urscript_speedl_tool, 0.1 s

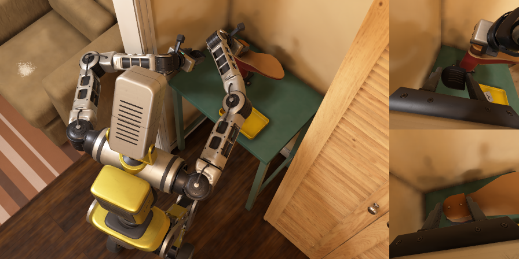R 177 1426 1109, 50 71 49, 70 0 -72, 56. L -5 1401 1036, 53 59 61, 75 0 -66, 56. Base. Camera 2399, -1 89 45, 100 1 0

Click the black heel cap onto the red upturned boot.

speedl(in_tool([-0.002, 0.006, 0.003, 0.03, -0.05, 0.03]), a=5) # right
rq_move(85) # right
speedl(in_tool([0.000, 0.000, 0.000, 0.00, 0.00, 0.00]), a=5) # left
rq_move(148) # left
set_base([0.000, 0.000, 0.00])
